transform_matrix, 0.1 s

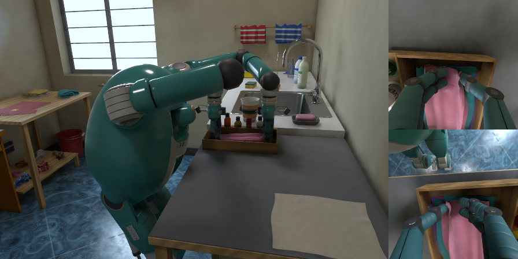R 223 177 40, -1 0 -100, -5 100 0, 20, tips 0 -19 146, 12 18 147, -12 18 147. L 440 202 44, 0 1 -100, 5 -100 -1, 20, tips 0 19 146, 12 -18 147, -12 -18 147. Base. Camera 516 -1000 524, -29 89 -35, 95 30 -4
right matrix: -0.999 -0.046 -0.008 0.223 -0.047 0.999 0.003 0.177 0.008 0.004 -1.000 0.040; gripper: 0.020; thumb: 0.000 -0.019 0.146; index: 0.012 0.018 0.147; middle: -0.012 0.018 0.147
left matrix: 0.999 0.053 0.005 0.440 0.053 -0.999 0.006 0.202 0.005 -0.006 -1.000 0.044; gripper: 0.020; thumb: 0.000 0.019 0.146; index: 0.012 -0.018 0.147; middle: -0.012 -0.018 0.147
base: 0.000 0.000 0.000

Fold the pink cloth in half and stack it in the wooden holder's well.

right matrix: -0.999 -0.047 -0.008 0.222 -0.047 0.999 0.003 0.178 0.008 0.004 -1.000 0.045
left matrix: 0.999 0.053 0.005 0.440 0.053 -0.999 0.006 0.203 0.005 -0.006 -1.000 0.050; gripper: 0.021
